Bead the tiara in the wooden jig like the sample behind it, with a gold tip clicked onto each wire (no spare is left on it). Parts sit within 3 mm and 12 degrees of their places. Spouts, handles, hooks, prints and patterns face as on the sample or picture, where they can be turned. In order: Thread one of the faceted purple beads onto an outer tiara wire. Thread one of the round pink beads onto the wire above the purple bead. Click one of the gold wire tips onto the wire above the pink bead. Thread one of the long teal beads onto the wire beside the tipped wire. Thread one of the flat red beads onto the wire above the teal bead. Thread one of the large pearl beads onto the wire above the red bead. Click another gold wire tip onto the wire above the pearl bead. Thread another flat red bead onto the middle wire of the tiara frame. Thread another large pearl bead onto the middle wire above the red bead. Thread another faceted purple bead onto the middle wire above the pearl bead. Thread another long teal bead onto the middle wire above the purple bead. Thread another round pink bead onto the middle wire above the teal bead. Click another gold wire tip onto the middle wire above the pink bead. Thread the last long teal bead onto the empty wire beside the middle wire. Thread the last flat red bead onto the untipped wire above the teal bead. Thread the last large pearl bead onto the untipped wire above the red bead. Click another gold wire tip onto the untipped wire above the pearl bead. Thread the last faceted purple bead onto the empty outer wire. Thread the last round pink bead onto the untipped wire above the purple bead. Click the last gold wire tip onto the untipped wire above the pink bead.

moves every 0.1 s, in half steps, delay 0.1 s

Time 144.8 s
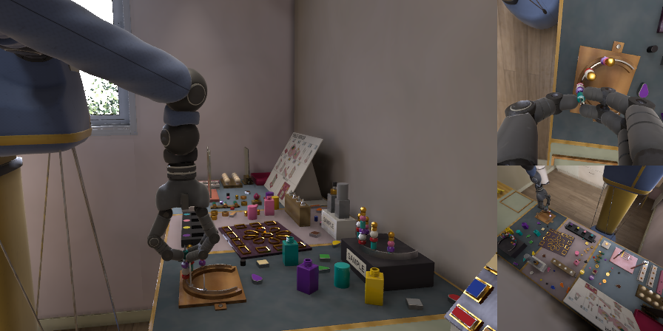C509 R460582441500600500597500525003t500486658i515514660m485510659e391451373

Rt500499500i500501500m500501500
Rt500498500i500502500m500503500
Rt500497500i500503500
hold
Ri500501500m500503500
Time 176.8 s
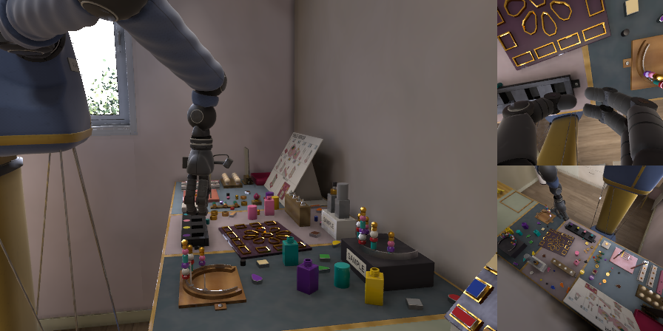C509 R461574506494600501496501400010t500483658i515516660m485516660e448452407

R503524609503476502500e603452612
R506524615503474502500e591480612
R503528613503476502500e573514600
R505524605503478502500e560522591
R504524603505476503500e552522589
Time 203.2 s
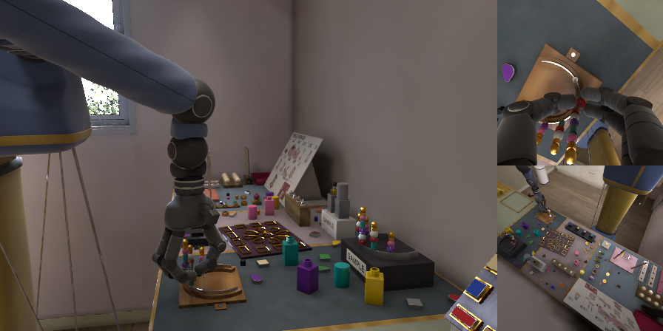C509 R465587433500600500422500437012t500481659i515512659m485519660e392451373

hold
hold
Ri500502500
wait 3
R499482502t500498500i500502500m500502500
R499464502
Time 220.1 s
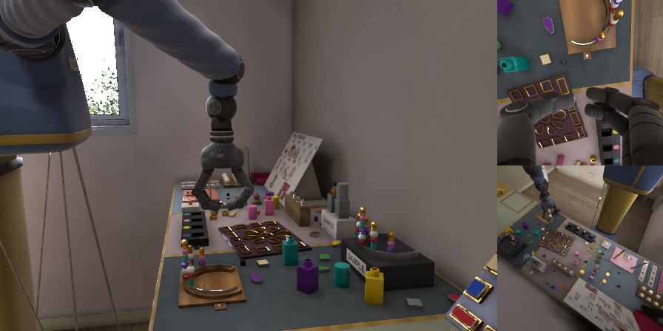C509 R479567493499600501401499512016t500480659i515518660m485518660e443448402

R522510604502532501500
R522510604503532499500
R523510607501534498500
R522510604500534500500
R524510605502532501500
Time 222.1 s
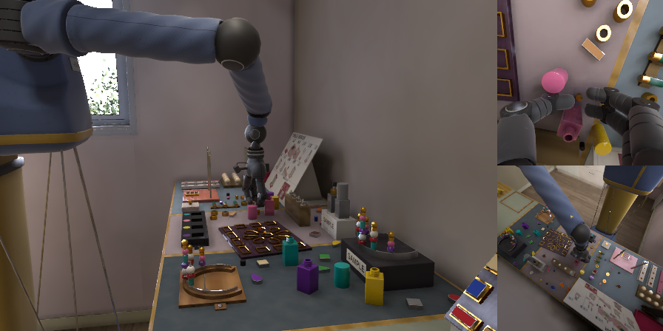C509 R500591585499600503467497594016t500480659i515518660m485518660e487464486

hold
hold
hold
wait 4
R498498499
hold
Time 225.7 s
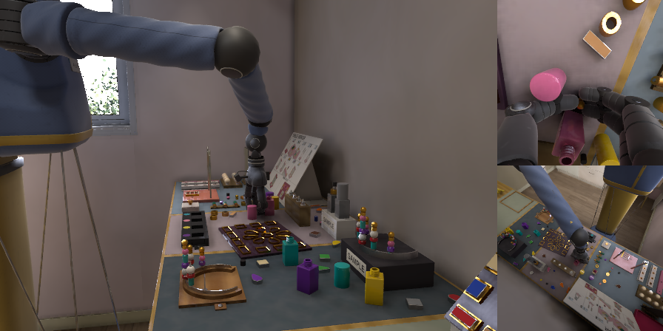C509 R501598585499600503466497594002t500486658i515507658m485514660e487467486

R497474501t500504499m500494497
R499464502
R497458501500498500500
R495440492500490500500
R491428480498484499500e500454477
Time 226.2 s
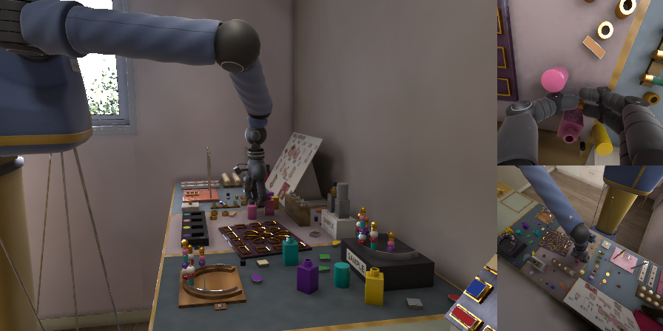C509 R501588585499600504463496593001t500487658i515507658m485514660e487462483

R482442448497478501500e493456449
R475466417499472502500e484464421
R469482400499470502500
R471482397498468499500
R470484398497468501500
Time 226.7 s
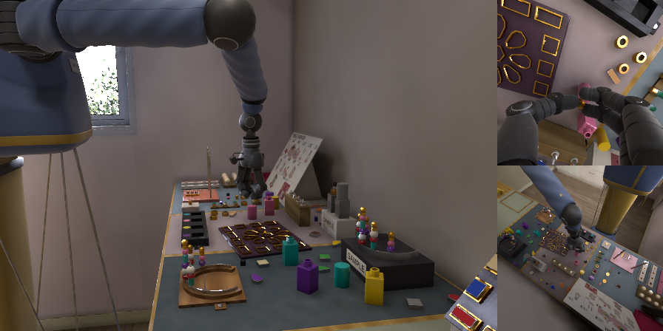C509 R495578563500600503441498581001t500487658i515507658m485514660e482452463

R470484401499468502500
R470484401499470502500e458482406
R469486400497470501500e457480412
R469486400497468501500e454482412
R470486398497468501500
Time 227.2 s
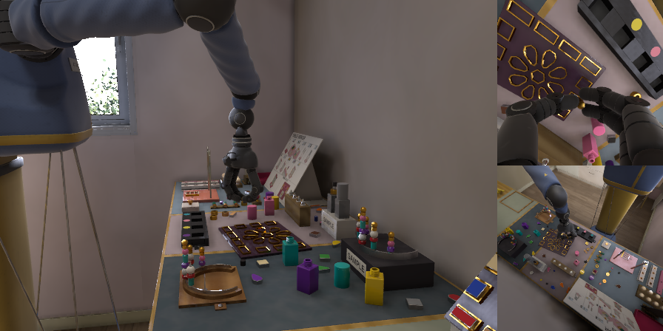C509 R487575535499600502420498560001t500487658i515507658m485514660e471447437

R470482398499468502500
R469484400499468502500t500503499m500493496
R470484401497470501500e432486411
R469484400497470501500
R469484400497468501500
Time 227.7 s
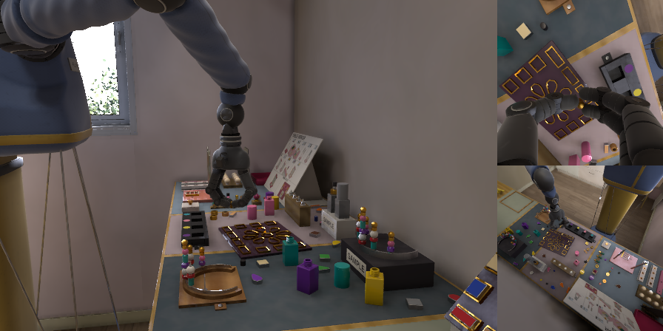C509 R480571507498600501406498534001t500486659i515507658m485513660e453444412

R470484401499468502500
R469484400499470502500
R470484398498470499500e407496426
R470484401498468499500e405502432
R469484403499468502500e402506435
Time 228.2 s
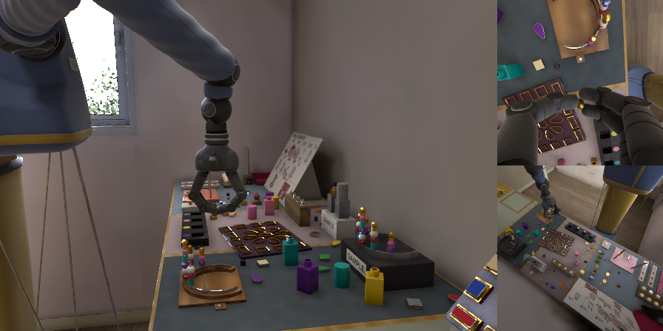C509 R473567480498600500400498504002t500486659i515507658m485513660e428444391

R469484400499470502500
R470484398497470501500
R469488400497468501500
R470490405497468501500
R473498409497468501500
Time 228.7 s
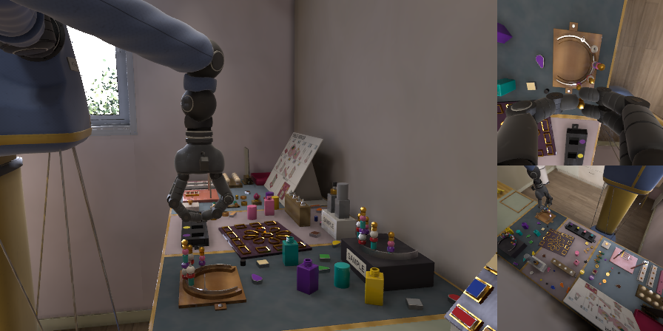C509 R465564452498600499403498475002t500486659i515507658m485513660e400448376

R474508415499470502500
R477524426499472502500
R482536440497476501500
R488536465498482499500
R494528487498490499500
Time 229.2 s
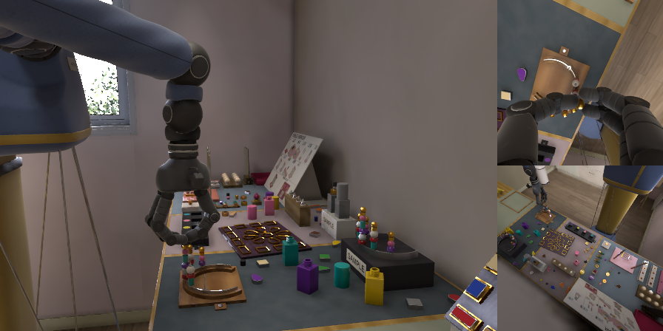C509 R460572434497600499412497453002t500486659i515507658m485513660e386450371

R495514497498496499500
R497502501
R497498501500500500500
hold
hold
R498496503
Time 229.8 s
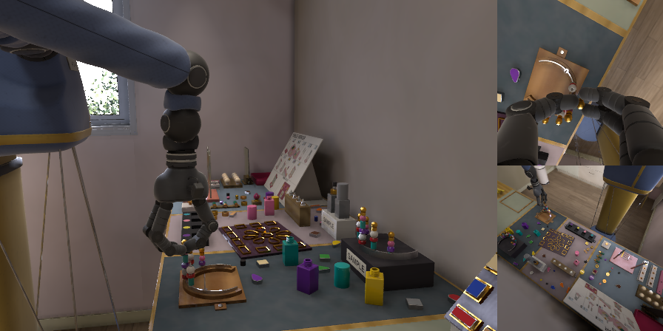C509 R460574433497600498413497451002t500486659i515507658m485513660e386451371

hold
hold
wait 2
R509500501
R522504499
R522510499
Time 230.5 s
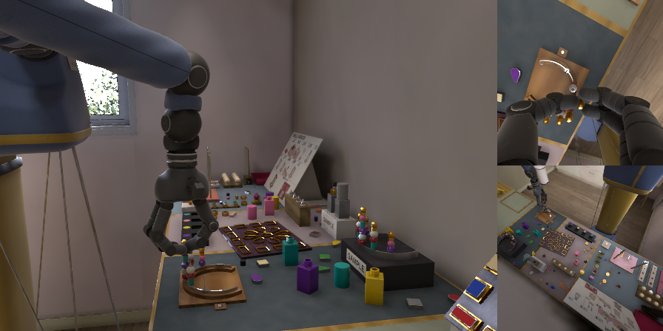C509 R462575433497600498413497451002t500486659i515507658m485513660e388450372

R516516500
R507516500
R499514502
R496510502
R496506502
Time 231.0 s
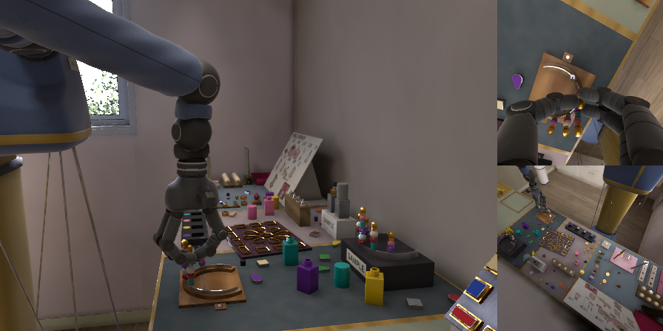C509 R465579433497600498413496451002t500486659i515507658m485513660e392450373

R497504501
hold
hold
R499500502t500505498i500498500m500492497
R501502503t500510495i500494497m500488494
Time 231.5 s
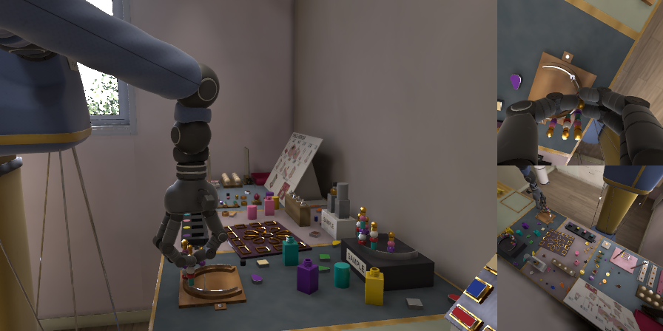C509 R465580433497600498413497451001t500487658i515507658m485513659e392450373

R499508502t500514492i500491495m500485492
R499510502
Rm500483492
R497506501
hold
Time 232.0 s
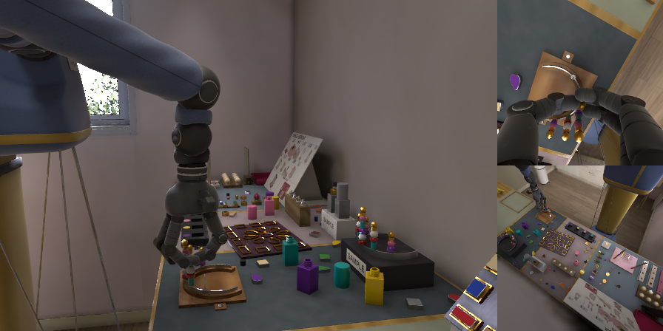C509 R465581433497600498413497451000t500488657i515501655m485514659e393450373

hold
R497498501
Rt500509495i500497498m500486493
Rt500503498i500499499m500495498
Rt500499500i500501500m500501500
Rt500498500i500502500m500502500
R499498502t500497500i500504500m500503500
Rt500496500i500505500m500504500
Rt500494501i500511503m500505500
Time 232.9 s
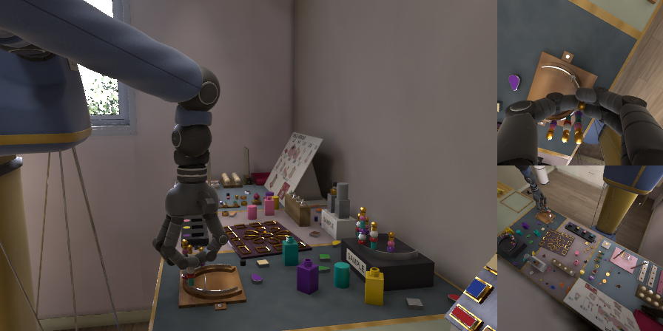C509 R465581433497600498413496451002t500486657i515504655m485517660e393450373

Rt500496501i500511504
Ri500509504m500500501
Ri500506502m500497500
Ri500503501
hold
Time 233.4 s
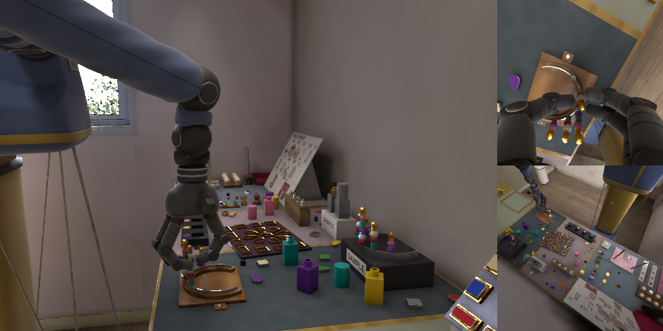C509 R465581433497600498413497451014t500481658i515516659m485519660e393450373

hold
R497482501t500498500i500503500m500502500
R496464502
R496440507500498500500
R497426517500494500500
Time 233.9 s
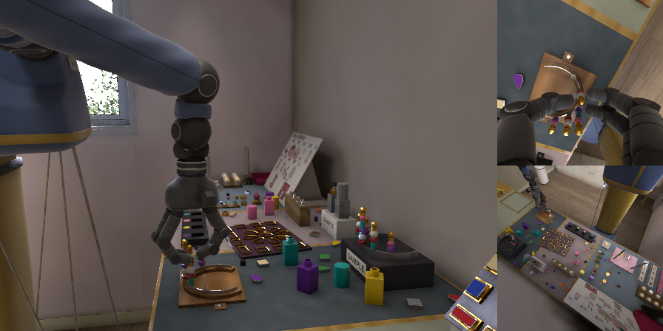C509 R465575434497600498413497450018t500479659i515519660m485520660e390450372

R499426537500488500500
R500434558500482500500
R501454577499476502500
R500474586501470503500
R500490591502464501500
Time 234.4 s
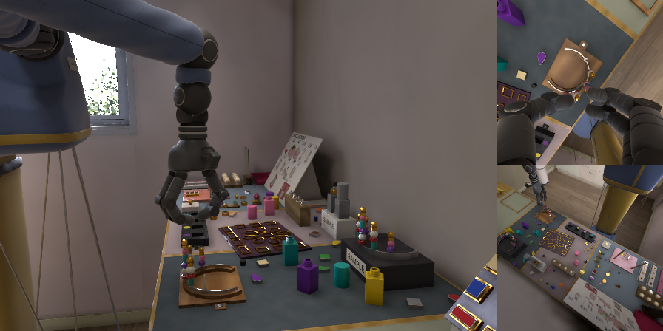C509 R465561449498600498424497435018t500479659i515520660m485520660e398448375

R499500592502462501500
R499508592502462501500
R500510591502462501500
R500512591502464501500
R499512592503464499500
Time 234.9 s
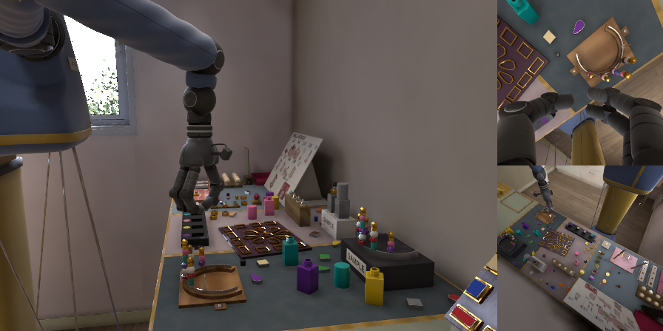C509 R465563474498600498452497413019t500479659i515520660m485520660e420448385

R497512591503462499500
R498512590502462501500
R500512591502462501500
R500512591502462501500
R498512590503462499500
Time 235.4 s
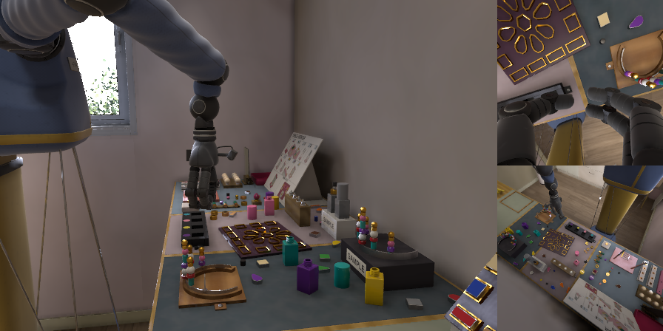C509 R465567498498600498486498401019t500479659i515520660m485520660e442450402

R500510591503462499500
R500512591501462498500
R500512591501464498500
R497512591502464501500
R497512591502462501500
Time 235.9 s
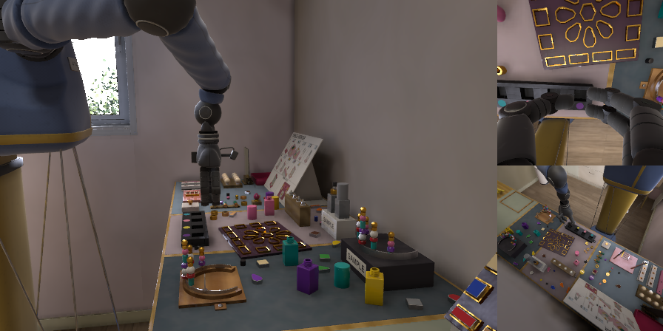C509 R466571522499600498521499402019t500479659i515520660m485520660e461455422

R498512590503462499500e576414610
R500512591501462498500
R502510599501458498500
R500510598500460500500
R499512588502462501500
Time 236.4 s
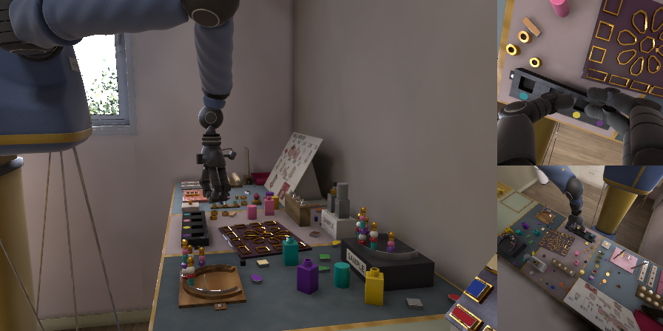C509 R465575547499600498554499416019t500479659i515520660m485520660e478445452

R500512586503462499500e533508582
R499512588503462499500
R497510591500462500500
R499512592500464500500
R499512592503464499500
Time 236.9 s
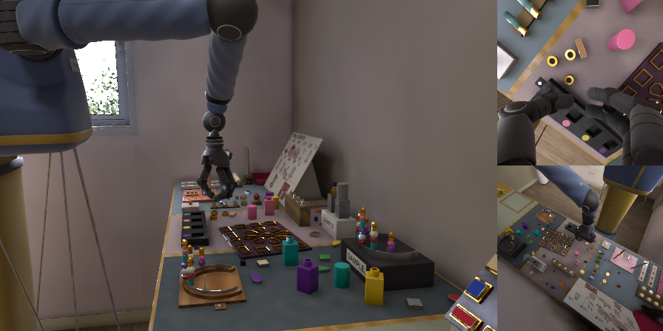C509 R466579571499600498580500440019t500479659i515520660m485520660e487448478

R498512590503462499500e515510581
R499512588501462498500e513504587
R499512588501462498500
R498512590501462498500
R498512590501462498500
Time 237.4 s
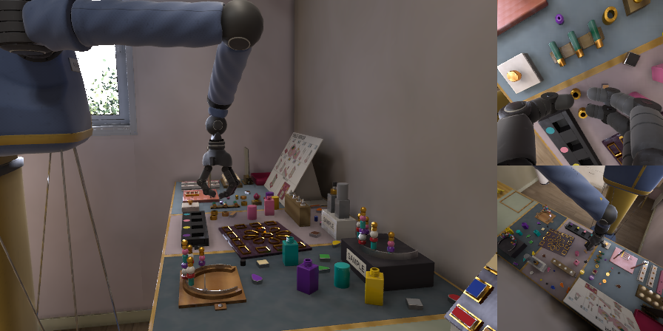C509 R466583595500600499596500472019t500479659i515520660m485520660e489450503

R498512590500462500500
R498514590500464500500
R498516590501466498500
R498520585503472499500
R499520576503478499500
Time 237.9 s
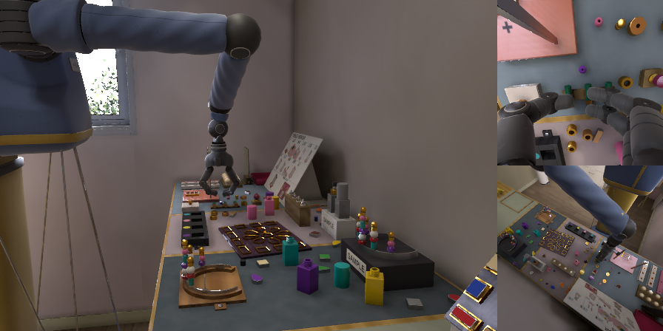C509 R466588619500600499600500504019t500479659i515520660m485520660e488453527

R500520556501484498500
R499518537501490498500
R497510517
hold
hold
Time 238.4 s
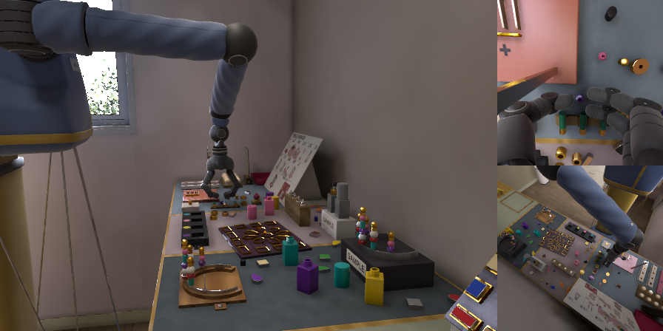C509 R466592627500600500599500513019t500479659i515520660m485520660e486455535

hold
hold
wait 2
R500508500e499498506
R501516498e498494511
R500520500e498496511
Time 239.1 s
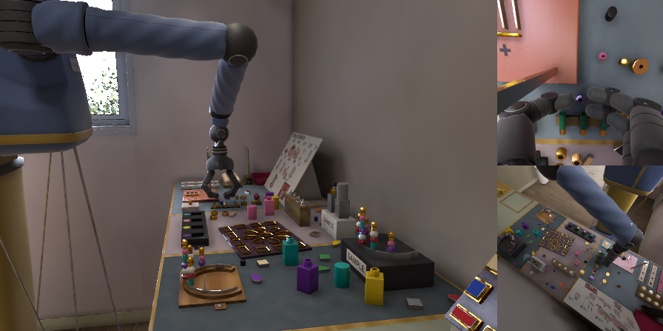C509 R466594627500600500599500512019t500479659i515520660m485520660e486454537

R497522501e497504512
R500518500e497504512
R500512500
R497506501
Rt500505500i500496500m500496500
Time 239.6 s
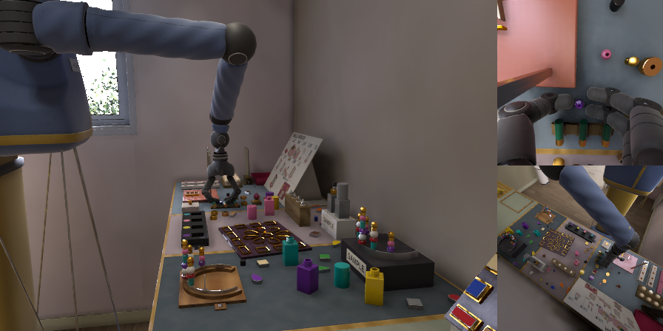C509 R466599627500600500599500512018t500479658i515520660m485520660e486454539

Rm500495500
Rt500505501i500496501
Rt500503501i500496501m500496501
Rt500498501i500496501m500500501
Ri500495500m500501500
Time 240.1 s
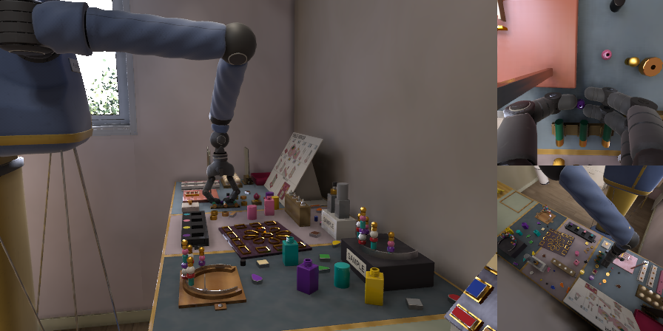C509 R466599627500600500599500512009t500484659i515515660m485516660e486454539

Ri500495500
Ri500495500
Ri500495500
Rt500502500i500500499m500498500
Ri500501500
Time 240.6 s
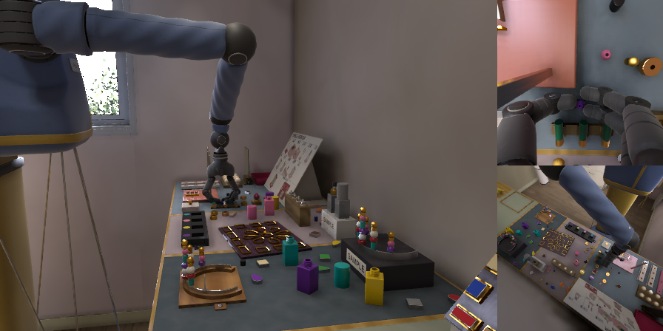C509 R466599627500600500599500512007t500483658i515508660m485516660e486454539

hold
hold
R500490500
R500478500
R498466499t500502499m500498499
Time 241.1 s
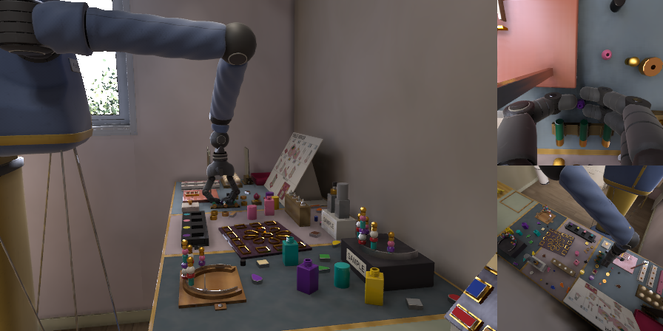C509 R466598627500600500599500512006t500484658i515509659m485515660e486453538

R498456492500502500500i500499500
R499448471500510500500
R501444447500516500500t500501500
R503450420500524500500m500497499
R503462404499530502500
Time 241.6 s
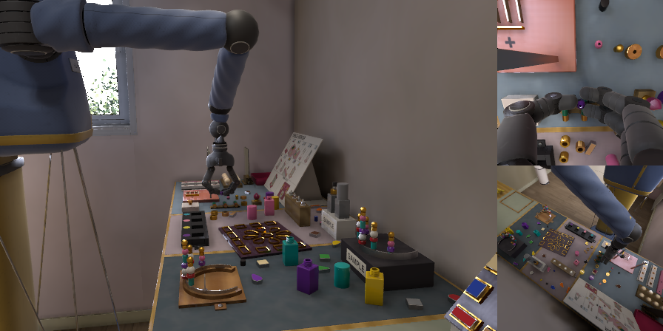C509 R467585618501600501600499504005t500484658i515508659m485515660e488444525

R506472396499534502500t500502499
R504482395499534502500e502488394
R504488395497536501500
R504488395498536499500
R505490394500536500500
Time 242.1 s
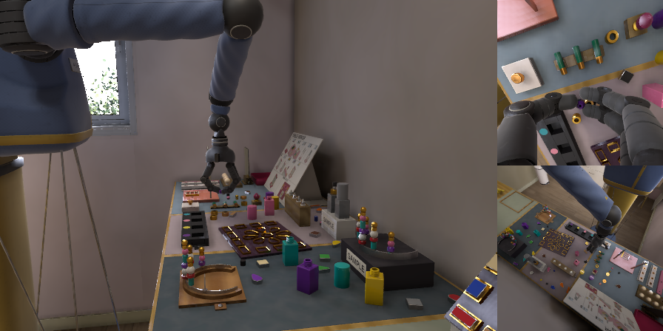C509 R469580590500600500596500472005t500484658i515508659m485515660e489441495

R504490391499536502500
R506490392497536501500e479496387
R505490394498536499500e473492389
R504490395498536499500e468490386
R504488395500534500500
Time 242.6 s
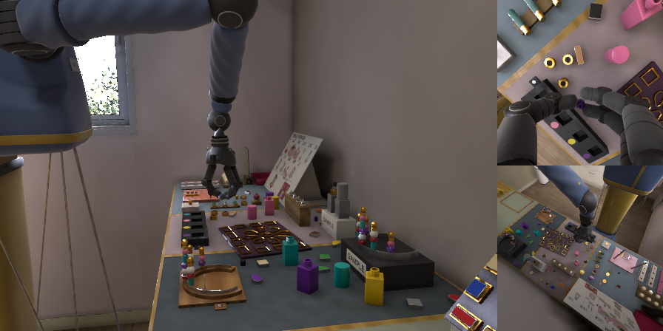C509 R471577560501600500581500441005t500484658i515508659m485515660e483439464

R505490394499534502500
R504490391497536501500
R505488394498536499500e443498392
R504488395500536500500e439494396
R504488395500536500500
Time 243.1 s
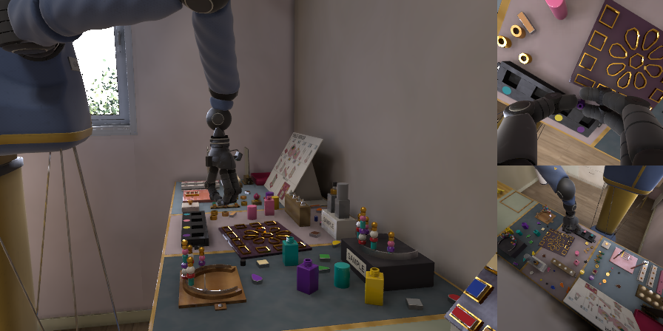C509 R473575531501600500557500418005t500484658i515508659m485515660e469439433

R505488394498536499500
R503492393497536501500
R505488394499536502500e420502408
R505488394500536500500e415500412
R504488395498534499500
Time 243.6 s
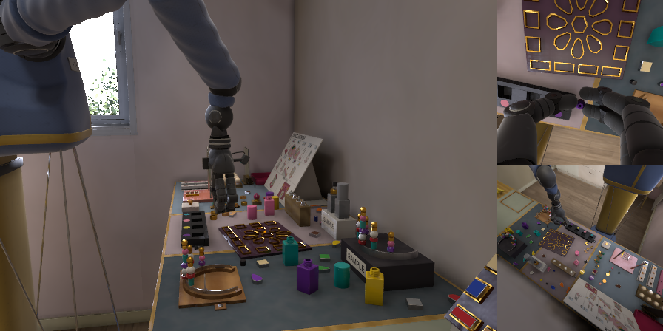C509 R475573502500600501526501403005t500484658i515508659m485515660e447439407

R501488393498536499500
R501488393498536499500
R496488393498536499500
R493488394498536499500e406510439
R489490393497536501500
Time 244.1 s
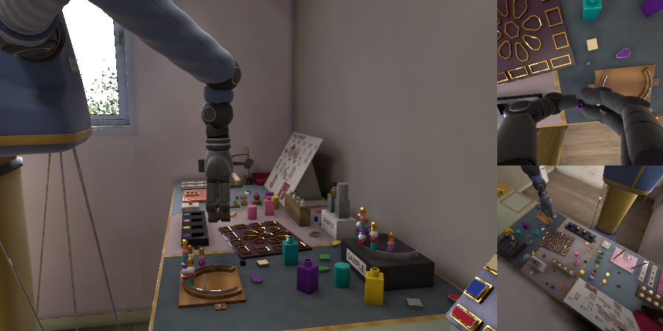C509 R476570472501600501492501400005t500484658i515508659m485515660e422442386

R487488397497536501500
R482488396500536500500
R477490398498534499500
R473500400498534499500
R475510409498534499500
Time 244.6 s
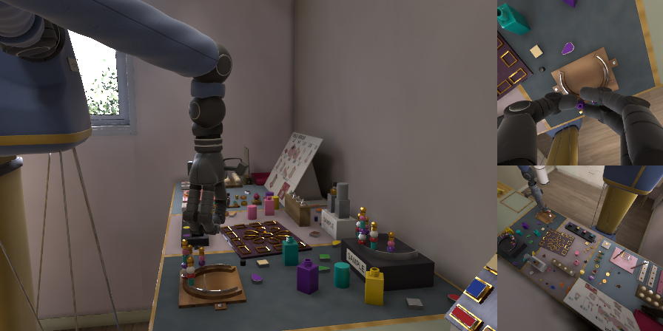C509 R472568444500600500460501408005t500484658i515508659m485515660e395449374

R478528424497530501500
R484542444497524501500
R491542469498516499500
R495532488498510499500
R497516498
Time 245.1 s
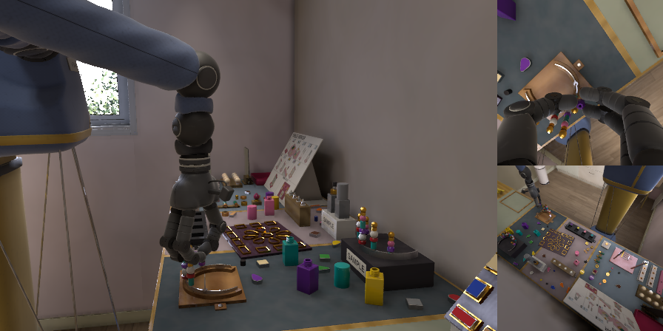C509 R469578428500600500440500420005t500485658i515508659m485515660e387451371

hold
hold
hold
hold
hold
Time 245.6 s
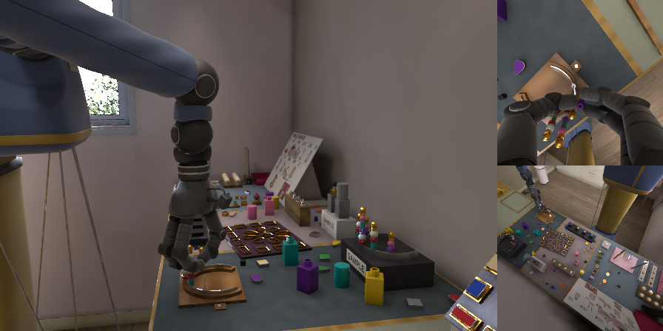C509 R469579427500600499439500421005t500485658i515508659m485515660e387451371

R500496504
hold
hold
hold
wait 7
R510502503
